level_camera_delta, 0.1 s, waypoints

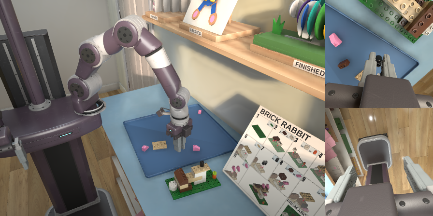R -463 482 486, 0 100 0, -90 0 -43, 94. L 38 638 738, -1 100 1, -73 0 -68, 14. Base. Camera 742, -2 52 85, 100 5 0

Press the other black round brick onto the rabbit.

L560480440499534499486 B500500500
